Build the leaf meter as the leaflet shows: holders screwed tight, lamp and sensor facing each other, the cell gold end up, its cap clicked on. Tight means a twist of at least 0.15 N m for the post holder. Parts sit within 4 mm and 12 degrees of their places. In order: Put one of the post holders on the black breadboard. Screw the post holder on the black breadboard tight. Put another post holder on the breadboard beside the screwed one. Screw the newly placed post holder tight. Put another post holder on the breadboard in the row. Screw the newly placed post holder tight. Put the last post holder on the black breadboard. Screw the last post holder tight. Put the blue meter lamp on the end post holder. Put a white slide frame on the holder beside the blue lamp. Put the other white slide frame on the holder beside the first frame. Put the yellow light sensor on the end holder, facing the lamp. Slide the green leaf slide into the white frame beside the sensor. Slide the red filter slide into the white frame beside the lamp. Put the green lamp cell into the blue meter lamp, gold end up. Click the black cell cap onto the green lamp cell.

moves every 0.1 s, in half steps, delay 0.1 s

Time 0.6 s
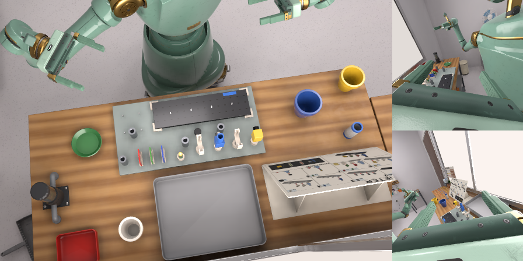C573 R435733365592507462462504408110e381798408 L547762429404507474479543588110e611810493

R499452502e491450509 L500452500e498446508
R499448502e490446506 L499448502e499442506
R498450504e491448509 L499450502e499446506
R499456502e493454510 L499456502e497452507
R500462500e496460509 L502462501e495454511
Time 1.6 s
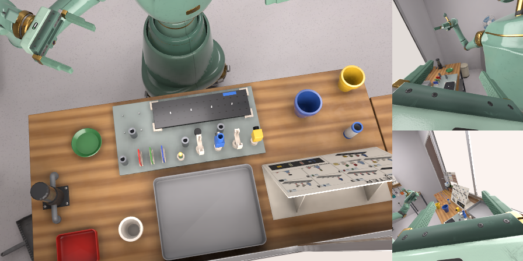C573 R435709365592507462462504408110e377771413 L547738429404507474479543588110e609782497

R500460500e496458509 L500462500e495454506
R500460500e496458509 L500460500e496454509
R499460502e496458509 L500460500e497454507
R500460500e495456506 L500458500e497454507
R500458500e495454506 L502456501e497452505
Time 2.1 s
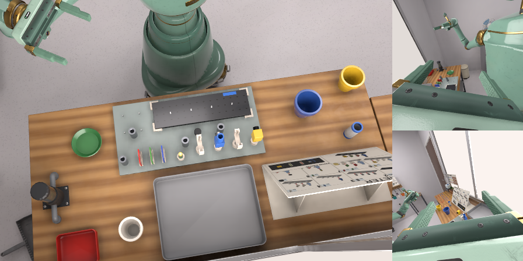C573 R435698365592507462462503408110e375759415 L547727429404507474479543588110e608769498

R500460500e495456506 L502460501e497454507
R500462500e497458507 L500462500e495456506
R500458500e495454506 L500458500e496454505
R500458500e495454506 L500458500e497454505
R500462500e497458505 L500462500e497456507
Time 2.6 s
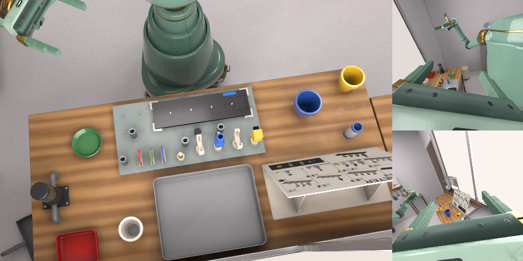C573 R435686365592507462462504408110e374747417 L548715429404507474479543588110e607756500

R501468498e498464508 L500470500e496458509
R501478498e499474506 L500480500502500501500e498466510
R500490500502500501500e498486504 L501488498e499482506
L501496498
hold
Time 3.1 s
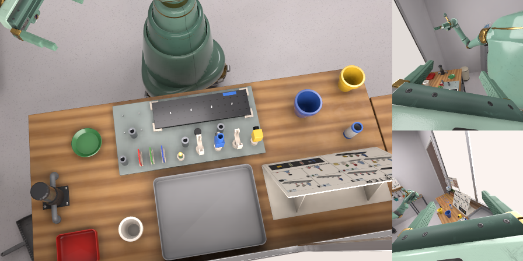C573 R435682365592508462462504408110e374741419 L548711428404507474479542588110e606749501

hold
hold
hold
B502501501
B506505502
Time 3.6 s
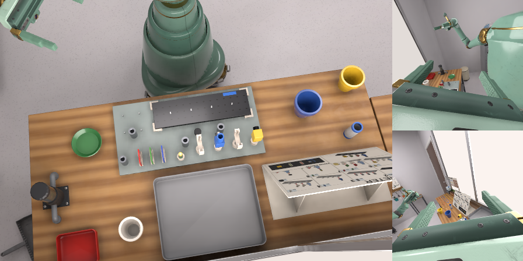C573 R435682364592508462462504408110e374741418 L548711428404507474479542588110e606749501

B512509504
R507498499 B518513506
B523517507
B525519508
B526520509
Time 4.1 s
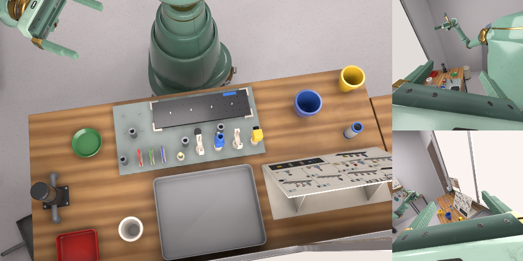C573 R451682358593508464464504407110e388740411 L562711424404507472477542588110e618749499

B525519508
B522517507
B518514506
B513509504
B506504502
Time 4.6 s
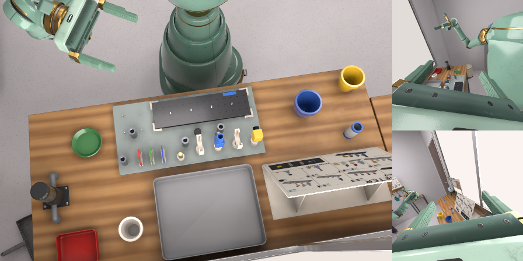C573 R467682352594508467466504406110e403740403 L577711421405506469475542587110e631749497

hold
hold
hold
hold
hold
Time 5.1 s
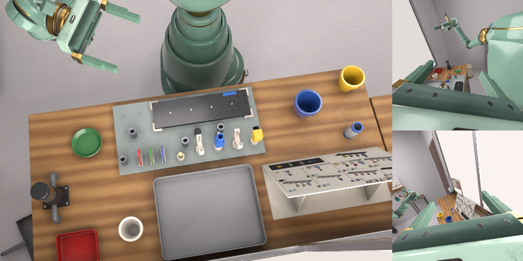C573 R467682352594508467466504406110e403740403 L577711421405507469475542587110e631749497

hold
hold
R502500501
R508500502500498500500
R514500502502494501500
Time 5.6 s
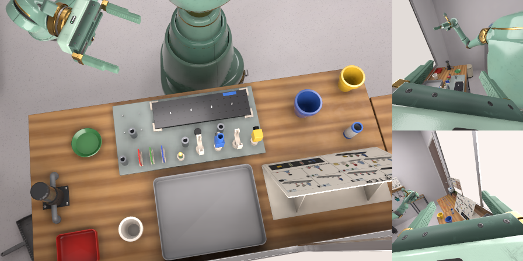C573 R468682352594508467467504406110e403740403 L577711421405507469475542587110e631749497

R522502504503490499500
R530504507504488500500
R538506509504486500500
R544506510507484499500
R550510510510482498500e499486493
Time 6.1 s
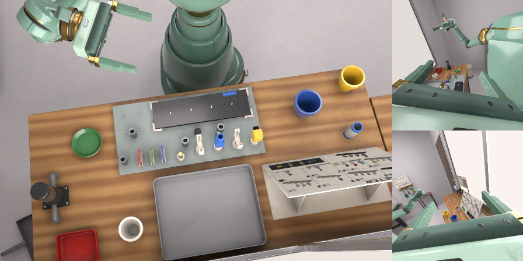C573 R477683354597509479478509403110e404738400 L576711421405507469475542587110e631749497

R554512512511480496500e498486495
R556516513515478496500e502484490
R558518512518480495500e502484490
R558522512520480494500e502482490
R557526509525482494500e502480490
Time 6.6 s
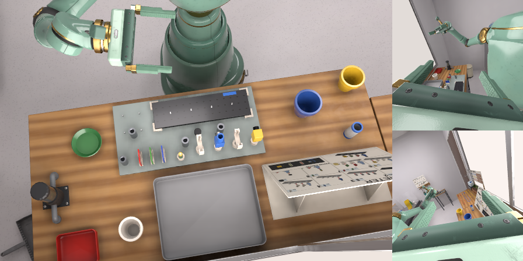C573 R493688357600507500498524403110e404733398 L576711421405507469475542587110e631749497

R555530506529484496500e499480493
R552536502533488496500e499478493
R549542494537492496500e498478495
R544550487542496495500e497478496
R537560478546504497500e496476498
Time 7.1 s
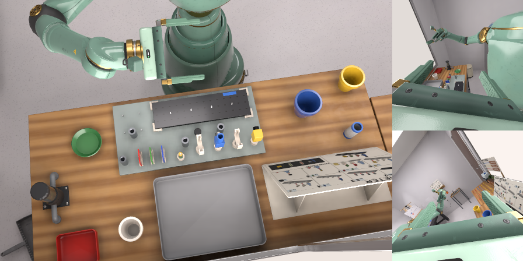C573 R507699357599501511509555417110e404726396 L577711421405507469475542587110e631749497

R530570470546512502500e492474503
R524586463548520505500e491474505
R516604457550530510500e490472506
R500624453548540516500e486464511
R480644453547548522500e482462514
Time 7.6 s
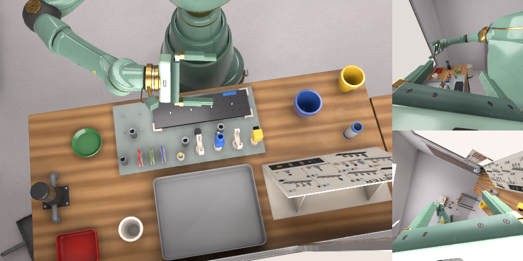C573 R513726346599507490489586450110e401719397 L577711421405507469475542587110e631749497

R455656459547556527500
R430656465541562530500
R404652468533564533500
R383640467526564539500e485482517
R371624468518560542500e488494516 Le499504497
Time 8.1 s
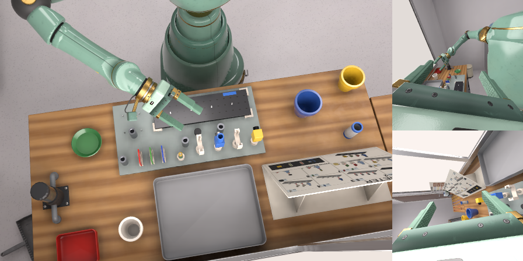C573 R492766335573543447449586500110e398712402 L577711421405507469475542587110e631749497

R377612475515548547500e493504510 Le498500499
R395592484515534547500e500508500
R412580494518522546500e503514495
R427570505521512545500e505516494 Le502498501
R439562517526504543500e507514490
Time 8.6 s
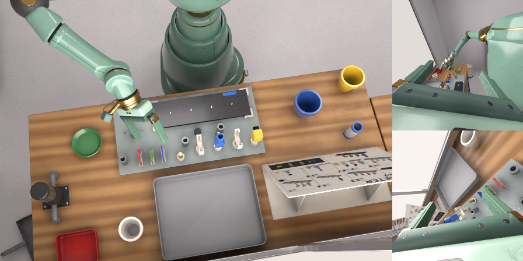C573 R465791332530574440422555529110e397714403 L577711421405507469475542587110e631750497

R448554526529498538500e508510488
R454550536531492532500
R466540539533488529500
R473534543533484524500
R478526543531484519500
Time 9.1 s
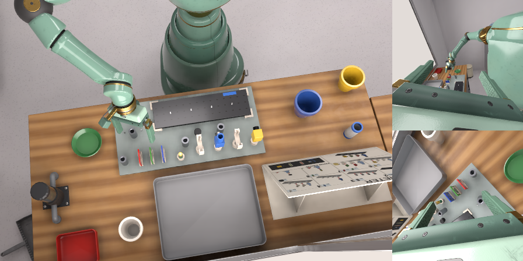C573 R453804342509594466407520532110e399717400 L577711421405507469475542587110e631749497

R482518542530484516500
R486512540527482513500e506504492
R490508535524484509500e505502494
R494506531522486506500e505504494
R497504525518488504500e503504495
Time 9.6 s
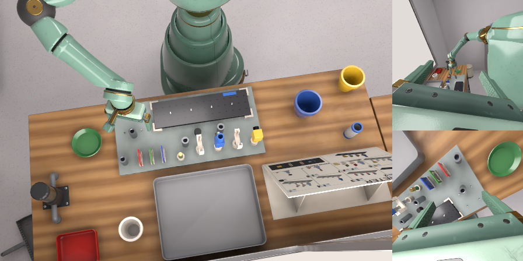C573 R449808352501600491402503520110e400718399 L576711421405507469475542587110e631749497

R497500521514490502500e503502495
R498498514511492501500e502498496
R498500510508496502500e502498496
R499500506504498502500e502500496
Re498500499
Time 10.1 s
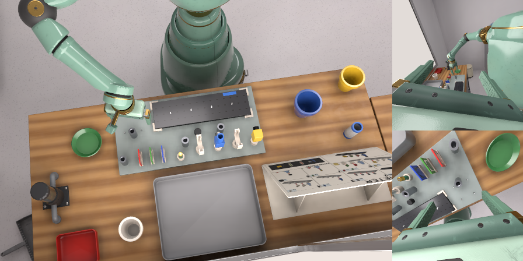C573 R449808356500600500401500514110e401718398 L576711421405507469475542587110e631749498

Re498498499
hold
R498498499500500500492
R498496499500494500500
R499488497500486500474
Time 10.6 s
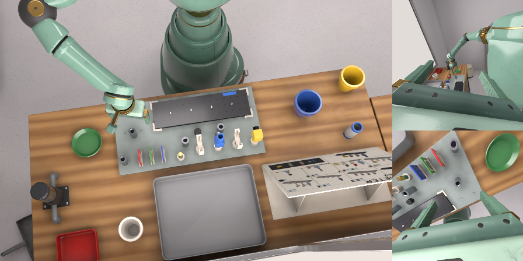C573 R448807355500600500401500512102e401717398 L576711421405507469475542587110e631749497

R497486492500468500500
R495492487500446500476
R494510484500434500500
R494532484500434500494
R496552489500448500500
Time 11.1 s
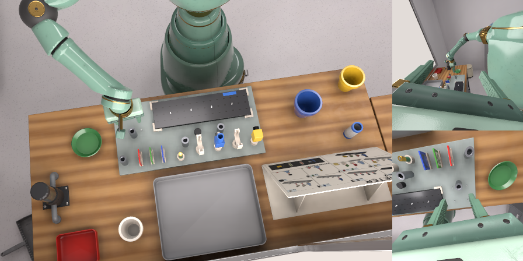C573 R447809352500600501407500464046e402719396 L576711421405507469475542587110e631749497

R498566495500468500500
R499560497500486500500
R498540499
R499522502499498502500
R502508501
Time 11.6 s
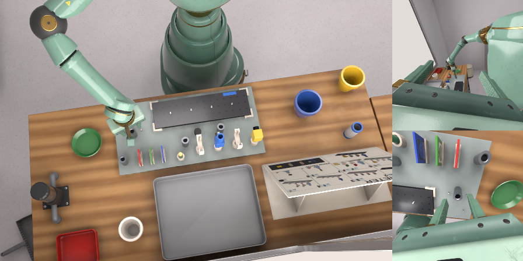C573 R447822351499600501414500450046e407724392 L576711421405507469475542587110e631749497

R500502500498500499500
hold
hold
hold
hold
R497512501
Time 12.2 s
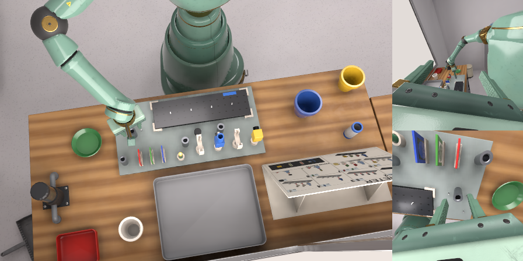C573 R447823351500600501414500450046e407724392 L576711421405507469475542587110e631749497

R496524503
R499534502502502501500
R500538500
R499534502
R500526500
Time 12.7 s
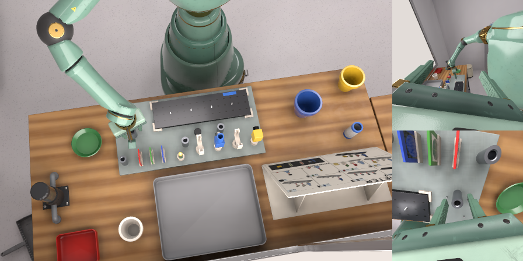C573 R447832351499600502413500450046e410728390 L577711421405507469475542587110e631749497

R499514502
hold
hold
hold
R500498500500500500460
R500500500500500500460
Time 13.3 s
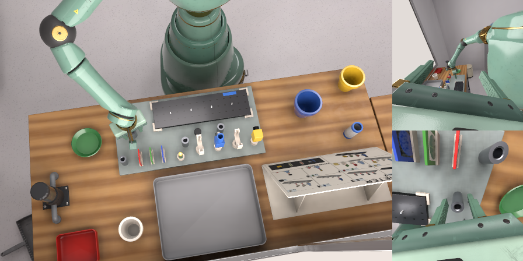C573 R446833351499600501413500450045e411729390 L576711421405507469475542587110e631749497

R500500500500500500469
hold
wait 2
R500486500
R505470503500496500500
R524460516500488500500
